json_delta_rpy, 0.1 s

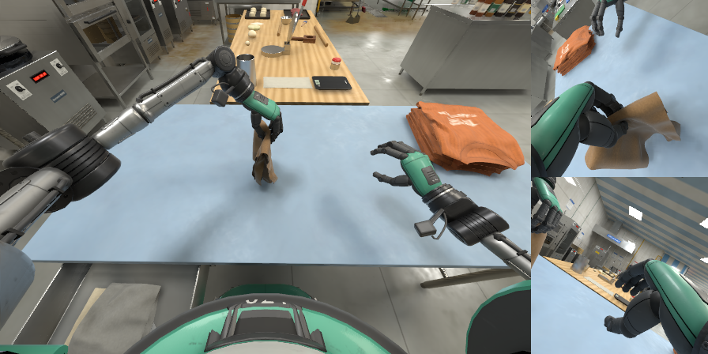R 441 -312 963, 72 32 -62, 59 18 78, 49, tips 15 15 124, 21 79 126, 4 79 126, -12 80 122, -28 82 109. L 529 -2 980, 0 0 -100, 8 100 0, 0, tips 17 -44 122, 22 -59 125, 4 -59 125, -13 -55 121, -28 -56 109. Base. Head 0 48. Camera 113 0 1334, 61 0 -80, 0 -100 0

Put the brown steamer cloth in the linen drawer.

{"left": {"position": {"x": -3.1, "y": 1.0, "z": 5.7}}}
